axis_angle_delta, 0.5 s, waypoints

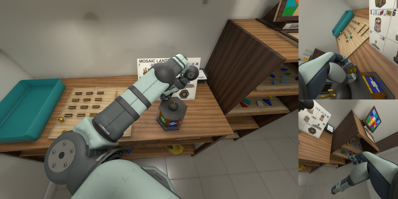R 404 -253 422, 1 0 -100, 100 0 1, 81, tips 13 -10 103, 18 89 104, 3 90 105, -11 90 102. L 510 180 165, -1 -1 -100, 70 -72 -1, 19, tips 13 -23 104, 20 -54 105, 5 -54 105, -8 -36 47. Base. Head 33 53. Camera 116 39 684, 51 33 -80, 55 -84 0

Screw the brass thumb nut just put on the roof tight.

right position: 0.0 0.0 0.0; rotation: -1.00 0.09 0.01 0.1
left position: 0.0 0.0 0.5; rotation: 0.01 0.01 1.00 7.3; gripper: 2.4; thumb: 0.0 0.3 0.0; index: 0.0 -0.3 0.0; middle: 0.0 -0.2 0.0; ring: 0.0 0.1 0.1
base: 0.0 0.0 0.0
